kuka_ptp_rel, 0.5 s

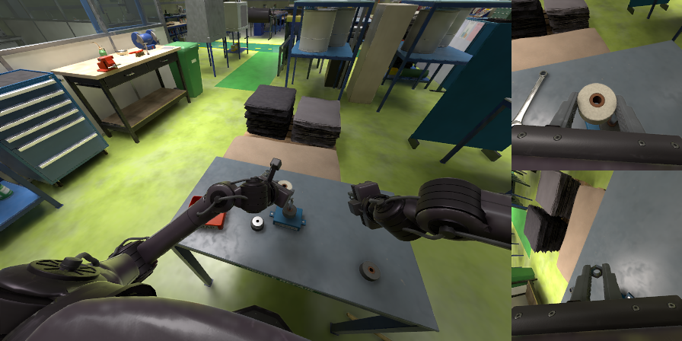R joints 119 56 -127 130 -47 -37 -147, 521 -182 205, 72 7 -69, -58 -47 -66, 15. L joints 17 28 -33 124 -37 -65 -117, 520 36 177, 73 -30 -61, -38 -92 0, 52. Torso joints 754. Base. Camera 133 22 647, 67 20 -72, 29 -96 0

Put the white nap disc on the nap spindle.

R: PTP_REL {A1 0.00, A2 0.05, A3 -0.01, A4 0.01, A5 0.03, A6 0.00, A7 -0.05}
R: GRIP(0.4)
L: PTP_REL {A1 1.84, A2 -0.28, A3 -5.74, A4 -0.59, A5 3.29, A6 1.28, A7 -2.05}
L: GRIP(44.6)
